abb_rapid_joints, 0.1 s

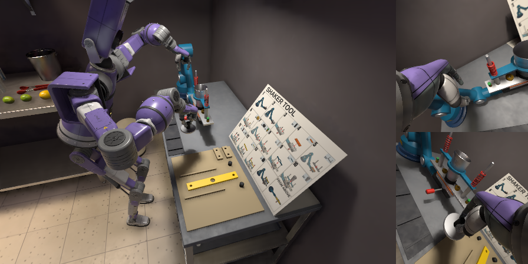R joints 111 57 -85 129 69 -60 33, 440 -88 199, 0 0 -100, 72 69 0, 6, tips 15 32 124, 16 61 125, 7 45 62, -10 43 56. L joints 140 81 -91 138 73 -96 78, 404 300 306, 0 0 -100, -91 -42 0, 22, tips 15 -21 124, 15 -72 126, 6 -43 74, -10 -40 66. Torso joints 434. Base. Camera 490 -841 796, 0 76 -65, 100 0 -1
T_ROB_R: MoveAbsJ [110.7,56.6,-85.1,129.0,69.1,-60.2,33.2], vmax, fine, tool0;
T_ROB_R: g_MoveTo 6.2;
T_ROB_R: Set_thumb [15.2,32.0,124.0];
T_ROB_R: Set_index [15.8,61.0,125.3];
T_ROB_R: Set_middle [6.7,45.3,62.4];
T_ROB_R: Set_ring [-9.9,42.9,55.7];
T_ROB_L: MoveAbsJ [140.2,80.9,-91.1,137.8,73.0,-96.0,77.6], vmax, fine, tool0;
T_ROB_L: g_MoveTo 21.7;
T_ROB_L: Set_thumb [15.4,-20.9,124.1];
T_ROB_L: Set_index [14.9,-72.1,125.6];
T_ROB_L: Set_middle [6.2,-43.0,74.0];
T_ROB_L: Set_ring [-9.8,-40.3,66.0];
Set_torso [433.7];
Set_base [0.0,0.0,0.0];

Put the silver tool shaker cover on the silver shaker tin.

T_ROB_R: MoveAbsJ [115.9,50.3,-82.3,127.3,73.8,-65.5,36.8], vmax, fine, tool0;
T_ROB_R: g_MoveTo 0.0;
T_ROB_R: Set_thumb [17.1,48.6,118.5];
T_ROB_R: Set_index [18.3,44.7,119.5];
T_ROB_R: Set_middle [6.6,45.4,62.2];
T_ROB_R: Set_ring [-9.9,42.1,56.1];
T_ROB_L: MoveAbsJ [140.2,81.0,-91.1,137.8,73.0,-95.9,77.6], vmax, fine, tool0;
T_ROB_L: g_MoveTo 22.1;
T_ROB_L: Set_thumb [15.4,-21.0,124.2];
T_ROB_L: Set_index [14.7,-71.9,125.6];
T_ROB_L: Set_middle [6.1,-43.9,73.5];
T_ROB_L: Set_ring [-9.9,-40.8,65.5];
Set_base [0.0,0.1,0.0];
